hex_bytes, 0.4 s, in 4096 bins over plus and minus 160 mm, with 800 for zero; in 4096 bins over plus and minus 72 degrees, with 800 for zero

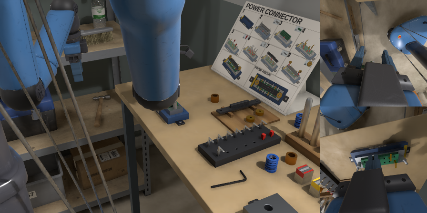R -4 480 909, -1 100 0, -41 -1 91, 4. L -286 439 996, 2 99 11, 21 10 -97, 54. Base. Camera 545, -1 50 87, 100 2 0

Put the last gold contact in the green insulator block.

801802812800800800EAC8008008008008008006DC800800800
